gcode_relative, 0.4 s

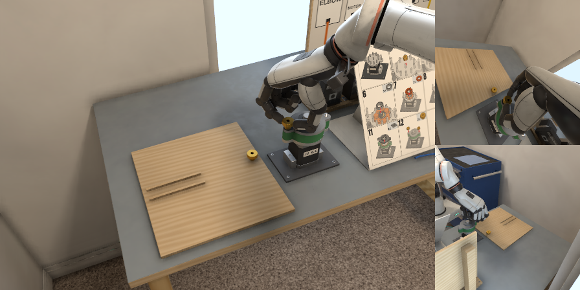R 569 -112 119, 0 -1 -100, 93 37 0, 8, tips 24 45 154, 25 87 155, 9 62 103, -14 57 92, -30 56 83. Camera 107 315 635, 65 -35 -67, -53 -85 -7

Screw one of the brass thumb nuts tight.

G91 G1 X-2.0 Y-1.1 Z-0.2 A-0.1 B-0.1 C-22.2 S0.0
M100 (thumb) 0.9 10.4 -3.9
M100 (index) 1.4 -8.9 -2.3
M100 (middle) 0.1 0.3 -4.3
M100 (ring) 0.1 -0.1 -4.6
M100 (little) 1.4 1.3 -3.2
